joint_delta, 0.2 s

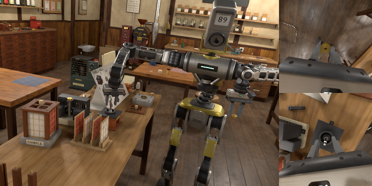R joints 106 69 -121 90 -91 87 -24, 401 -460 145, -19 -18 -97, -69 72 0, 40. L joints 113 56 -105 127 -78 86 -92, 344 199 243, 0 0 -100, 34 -94 0, 32. Torso joints 449. Base. Camera 1503 163 663, -87 -36 -33, -41 90 11

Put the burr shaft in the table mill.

R500501500500500500500500 L500500500500500500500490
